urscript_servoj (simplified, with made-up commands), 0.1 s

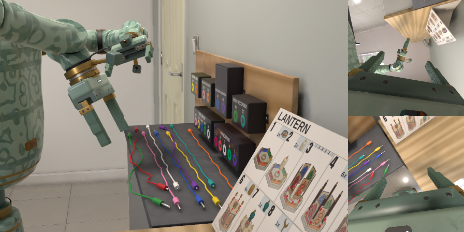R joints 118 51 -115 130 -135 84 -121, 454 -202 217, 45 0 -89, 0 -100 0, 110. L joints 74 73 -66 130 -63 43 -75, 389 126 323, 17 -91 -37, 94 4 33, 110. Torso joints 376. Base. Camera 739 -1033 442, -18 96 -21, 98 19 0
right: servoj([2.0631, 0.8824, -2.0021, 2.2643, -2.3537, 1.4616, -2.1110])
right: rq_move(0)
left: servoj([1.2976, 1.2825, -1.1471, 2.2623, -1.1079, 0.7577, -1.3111])
left: rq_move(0)
set_torso([0.376])
set_base([0.000, 0.000, 0.0000])

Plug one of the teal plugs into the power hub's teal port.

right: servoj([2.0630, 0.8834, -2.0019, 2.2644, -2.3531, 1.4608, -2.1116])
left: servoj([1.3826, 1.2038, -1.2291, 2.2794, -1.4131, 1.0023, -1.5120])
